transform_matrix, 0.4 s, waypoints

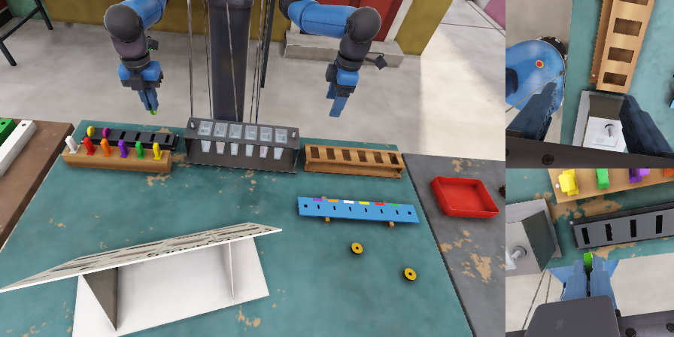R 409 -179 166, 0 7 -100, 0 -100 -7, 8. L 372 343 195, 0 0 -100, 100 -3 0, 72. Base. Camera 1032 87 692, -62 4 -78, -3 100 8
right matrix: 1.000 -0.001 -0.003 0.409 -0.001 -0.998 0.070 -0.179 -0.003 -0.070 -0.998 0.166; gripper: 0.008
left matrix: 0.031 1.000 0.001 0.372 0.999 -0.031 0.005 0.343 0.005 0.000 -1.000 0.195; gripper: 0.072
base: 0.000 0.000 0.000

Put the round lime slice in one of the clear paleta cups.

right matrix: 1.000 -0.009 0.001 0.419 -0.010 -0.995 0.096 -0.014 0.000 -0.096 -0.995 0.165
left matrix: 0.031 1.000 0.001 0.373 1.000 -0.031 0.004 0.343 0.004 0.001 -1.000 0.195
